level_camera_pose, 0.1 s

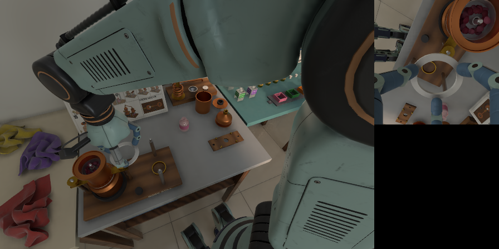R -177 404 229, 0 100 1, -36 0 93, 62, tips 0 -37 146, 35 20 146, -35 20 146. Base. Camera 627, 0 78 63, 100 0 0
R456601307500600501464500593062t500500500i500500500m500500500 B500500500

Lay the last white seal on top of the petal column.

R443597304499600500464500593047t500510498i487493496m512493496
